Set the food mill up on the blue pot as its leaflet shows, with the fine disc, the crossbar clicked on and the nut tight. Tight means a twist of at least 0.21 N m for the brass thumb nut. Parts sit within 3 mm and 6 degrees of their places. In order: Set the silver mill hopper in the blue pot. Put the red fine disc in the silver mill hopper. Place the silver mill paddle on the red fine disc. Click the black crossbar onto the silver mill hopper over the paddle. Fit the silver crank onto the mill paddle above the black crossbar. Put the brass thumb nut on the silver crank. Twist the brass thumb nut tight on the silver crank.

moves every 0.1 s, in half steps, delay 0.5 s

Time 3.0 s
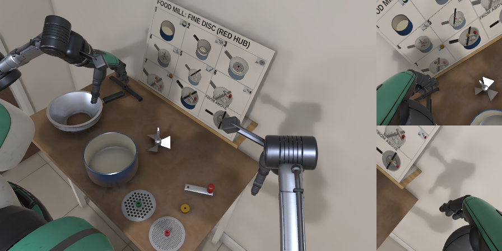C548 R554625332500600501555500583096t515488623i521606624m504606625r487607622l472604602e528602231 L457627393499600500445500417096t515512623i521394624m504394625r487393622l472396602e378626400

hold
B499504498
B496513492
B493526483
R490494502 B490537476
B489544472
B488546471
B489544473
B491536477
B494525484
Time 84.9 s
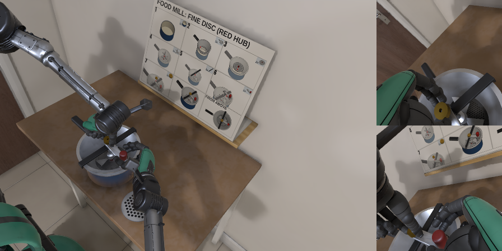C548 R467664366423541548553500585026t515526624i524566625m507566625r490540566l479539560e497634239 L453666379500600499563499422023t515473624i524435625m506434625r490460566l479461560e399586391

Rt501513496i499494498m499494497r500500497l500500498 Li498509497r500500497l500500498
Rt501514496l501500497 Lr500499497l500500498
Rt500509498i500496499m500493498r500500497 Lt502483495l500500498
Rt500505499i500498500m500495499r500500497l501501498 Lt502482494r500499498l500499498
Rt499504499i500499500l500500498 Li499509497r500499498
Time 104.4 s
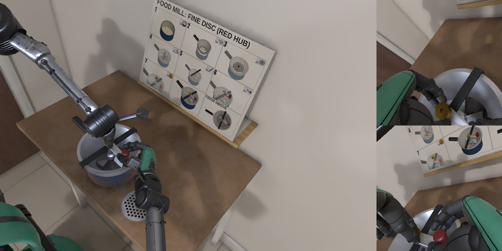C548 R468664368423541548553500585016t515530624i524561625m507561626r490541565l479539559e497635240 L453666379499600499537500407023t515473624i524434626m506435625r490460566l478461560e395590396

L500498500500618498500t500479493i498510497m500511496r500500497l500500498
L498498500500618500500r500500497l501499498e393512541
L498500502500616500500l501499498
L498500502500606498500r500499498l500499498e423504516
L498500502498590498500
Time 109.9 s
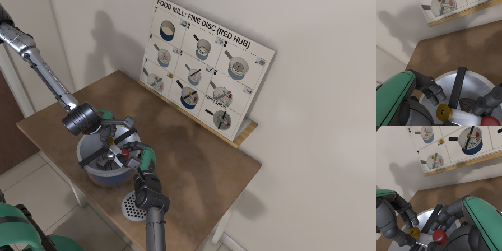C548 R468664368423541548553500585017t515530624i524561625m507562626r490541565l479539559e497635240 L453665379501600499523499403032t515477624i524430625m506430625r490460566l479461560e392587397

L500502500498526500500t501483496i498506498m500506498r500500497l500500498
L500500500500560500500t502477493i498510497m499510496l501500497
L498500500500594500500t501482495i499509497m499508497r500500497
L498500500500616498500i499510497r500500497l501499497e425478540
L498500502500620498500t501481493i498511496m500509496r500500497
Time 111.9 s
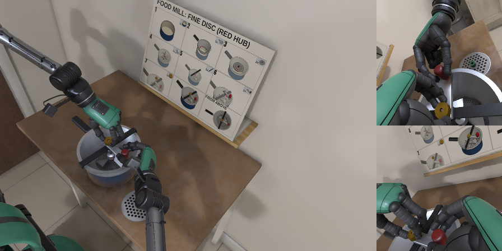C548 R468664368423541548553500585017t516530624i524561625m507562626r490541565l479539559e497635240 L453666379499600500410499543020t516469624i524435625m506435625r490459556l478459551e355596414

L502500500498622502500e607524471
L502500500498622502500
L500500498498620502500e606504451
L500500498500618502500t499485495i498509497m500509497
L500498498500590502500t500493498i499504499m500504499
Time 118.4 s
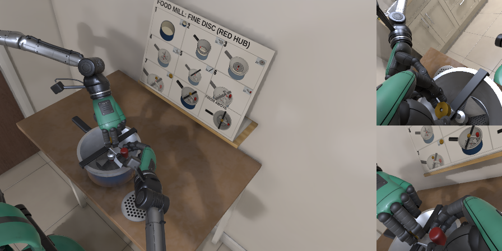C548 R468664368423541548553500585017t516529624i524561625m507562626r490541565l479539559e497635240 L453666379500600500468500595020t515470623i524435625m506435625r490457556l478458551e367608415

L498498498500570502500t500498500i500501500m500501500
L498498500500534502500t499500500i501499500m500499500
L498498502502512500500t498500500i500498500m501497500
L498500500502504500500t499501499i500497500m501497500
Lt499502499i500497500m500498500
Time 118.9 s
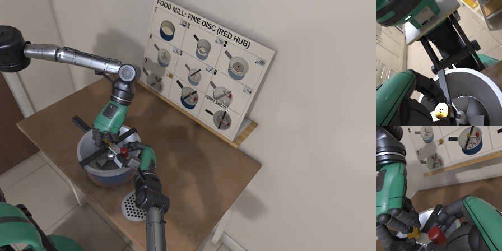C548 R468664368423541548553500585018t516529624i524561625m507562626r490541565l479539559e497635240 L453666379500600499566501575020t514471624i523436625m506436625r490457556l478458551e392611404

Lm500498500
Lt499502500
L500500500500498500500t500501500m500498500r500500501l500500501
L500498500500468500500t501501501i500499500r500500503l501502503e484496511
L502494500500430500500t501501501r500501503l500501503
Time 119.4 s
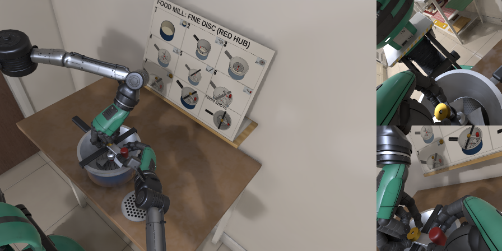C548 R468664368423541548553500585018t515529624i524561625m507562626r490541565l479539559e497635240 L453666379499600499577501563027t514474624i524433625m507432626r490457556l478458551e395611402

L500494502500406500500i500498501r500502506l501502505e437496540
L498498500500400500500r500501504l500500503
L500498500500398500500i500499500r500500504l500500503
L500498500498400500500t501498500i500503500m500502500r500501504l501501503e413492535
L500500500498424500500t501495500i500506500m500506500
L500502500498454498500
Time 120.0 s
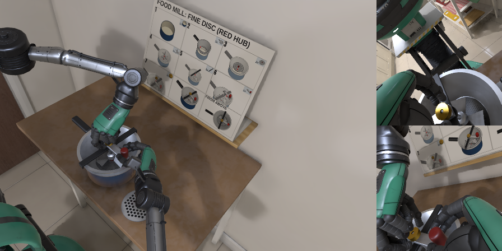C548 R468664368423541548553500585018t515529624i524561625m507562626r490541565l479539559e497635240 L454665379499600500555501584031t514476624i524431625m507430626r490458559l478460554e388610407

L500502498498480498500t500496500i500506500m500506500
Lt500496499i499503499m500503499
L500500500500498500500t502479493i498511496m499510495r500499498l500499498
Lt504464484i497518493m499517491r500500497l500500497
Lt505459479i497521491m499520490r500500497l501500497
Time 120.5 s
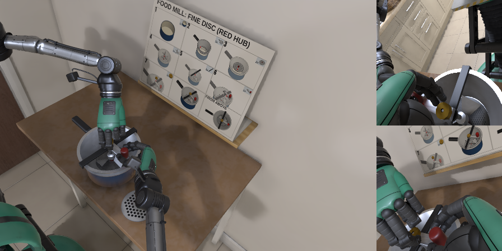C548 R468664368423541548553500585018t515529624i524561625m507562626r490541565l479539559e497635240 L454666379499600499481500598025t515473624i524434626m507433626r490460566l479461559e371609414

L500498500500502500500t505460480r500500497l501500497
L500500498500518500500t505460480i496522491m498521490r500500497
L498500498500540500500t505461480r500500497l500500498
L498500500500554500500t504463482i495520492m498519491r500500497l500500498e546504485
L500500500500560500500t503466484i495518493m500516492l500499498
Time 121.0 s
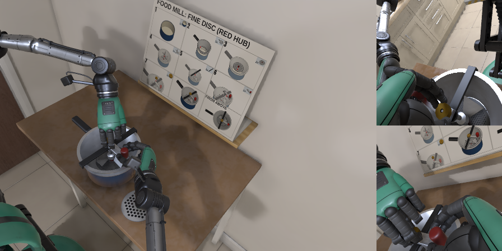C548 R468664368423541548553500585018t515529624i524561625m507562626r490541565l479539559e497635240 L454666379499600499475501597019t515470624i524437625m507436625r490460564l479461557e370609414

L500500500500560500500t501468486m501514493r500499498l500499498
L500500500500558500500t500469487i498518494m502513494r500499498
L498500500500558500500t498469487l500499499e549498476
L498500500500558500500t497470487r500499499l500499499
L498500500502558500500t496471488i497518494m500512494
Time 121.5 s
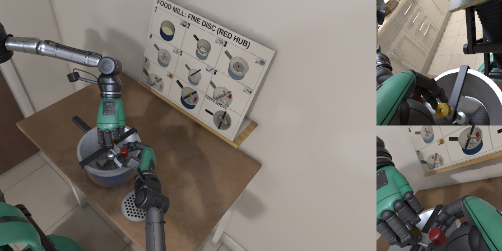C548 R468664368423541548553500585018t516529624i524561625m507562626r490541565l479539559e497635240 L454666379500600499503501600018t517470624i524436625m504438625r490460559l479461554e378610412

L496500500502558500500t495472489i497517494m500512495r499499499l500499499
L496500500502544500500t493472489i497516494m500511495r499499499
L500500498500526500500t493473490i497512496e518492487
Lr500499499
Lt494476492i498510497m500511496r500499500
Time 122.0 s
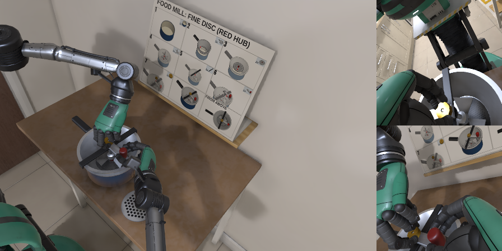C548 R468664368423541548553500585019t516527625i524561625m507561626r490541565l479539559e497635240 L454666379500600498547501588018t520470624i525436626m506438625r490459557l478459552e388611407

Rt500502500i500503500m500504500r500499501l500500501 Lt496490497i500504498m500505498
Rt499503499 Lt500500499i501500500m500499500r500501500
Rr500500501 L500500500t499501500i500499500r500501500
Rt499504499 Lt499501500i500499500m500498500
Lt498502500i500498500m500498500
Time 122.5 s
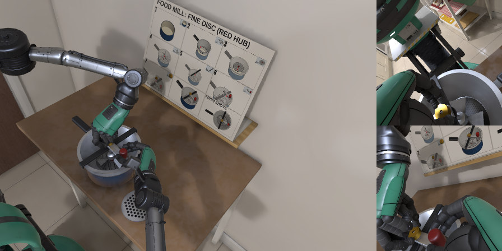C548 R468664367423541548553500585019t515527625i524561625m507560625r490541565l479539559e497635240 L453666379500600499572501570018t521470624i524438625m506437625r490457556l478458551e393610403

Lt498504500i500496500m500496500l500500501
Lt496505500i500494500m500494500r500501502l500501501
Rt500501500 Lt495503500m500496500r500501506l501502505
Lt496501500i499497500r500501505l500501503
Ll501501505
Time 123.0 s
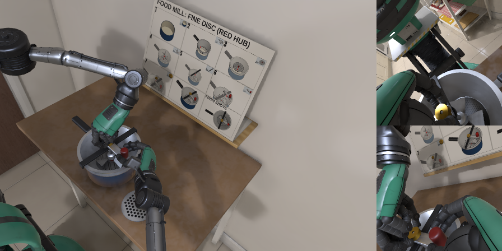C548 R468664368423541548553500585020t515529624i524564625m507564625r490540566l479539560e497635240 L453666379500600499572501569023t522473624i524436625m506435625r490458556l478458551e393610403

Lt499500500r500500502l501501504
Rt501500500 Lr500500502l501501504
Lr500500502l500500502
Rt500499500 Lt499500500r500500502
L500500500500498500500r500500502l500500501
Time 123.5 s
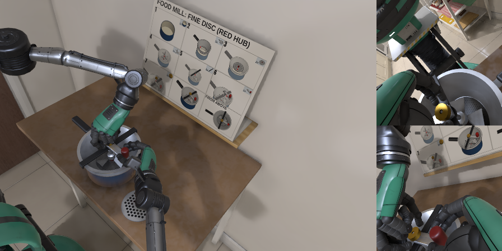C548 R468664368423541548553500585020t515530624i524564625m507565626r490540566l479539560e497635240 L453666379500600499572501569033t516477624i524430625m506429625r490459561l478460555e393610403

L500496500500476500500r500500502
L500494500500446500500
L500494500500426500500e449500532
L500498500500422500500t500499500i500501500m500502500
L500500500500440500500t500493500i500504500m500505500
L502502498498462500500t500490500i500504500
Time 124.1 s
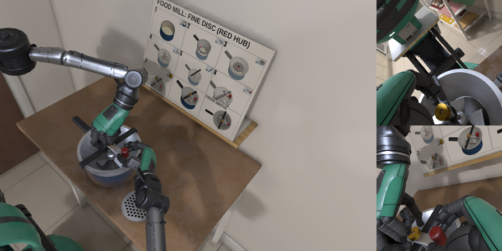C548 R468664368423541548553500585021t515529624i524564625m507565626r490540566l479539560e497635240 L453666379500600499571501571033t515477624i523430625m506429625r490460565l478461560e393610404

L502502498498482500500t500496500i500504500m500505500
Lt500501500i500504500m500505500
Lt500497499i500501500m500502499
Lt502478493i499508497m500508496r500500498l500500498
Lt504463484i498515494m500515493r500500497l501500497
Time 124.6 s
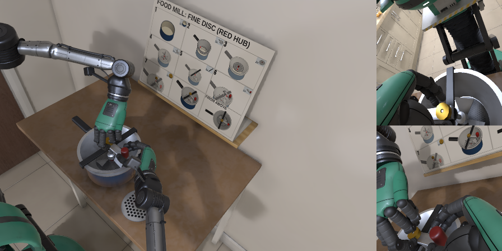C548 R468664368423541548553500585021t515529624i524564625m507565626r490540566l479539560e497635240 L454666379499600500523500597026t515473624i523432625m506433625r490460566l479461560e381611410

Lt505458478i497520492m499519490r500500497
L498500498500518500500t505459479r500500497l501499497e514494492
L498500498500540500500i497521492m500520490r500500497
L500500498500552500500m501519491r500500497l500500498
L498500498500556500500t503460479r500500497l500500498
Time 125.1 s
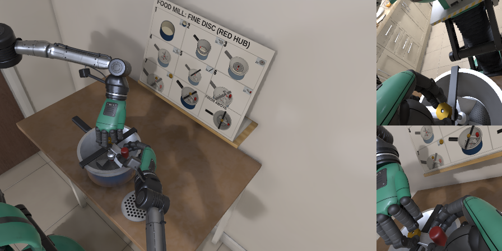C548 R468664368423541548553500585021t515529624i524564625m507565626r490540566l479539560e497635240 L454666379499600499518501598020t516470624i524435625m506436625r490460565l478461559e381611410

L496500500502558500500t500460480m499517492l500500498e541496475
Rt499504500 L496500502500556500500t497461480i497521492r500499497l500499498
Rt499505499 L496500502500544500500t496462481i497520492m501514493l500499498
Rt499506499 L496500500500526500500t495463482i497520493
Rt499507499 L496500500502512502500t494464483i497519493m500513494r499499499l500499499
